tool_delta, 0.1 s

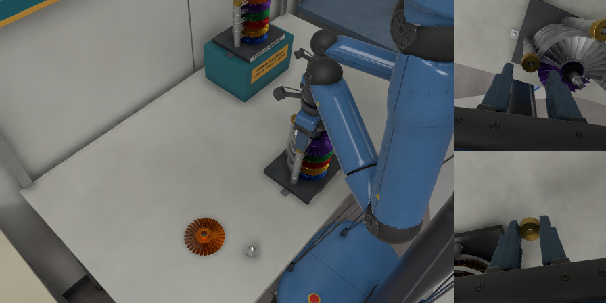R 266 904 924, 1 100 0, 71 -1 70, 26. L 196 780 659, -2 100 5, 56 -3 83, 44. Base. Camera 1004, -1 78 62, 100 1 0

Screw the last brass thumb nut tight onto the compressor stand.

R496500498500501500474 L496499499500501500500 B467500500
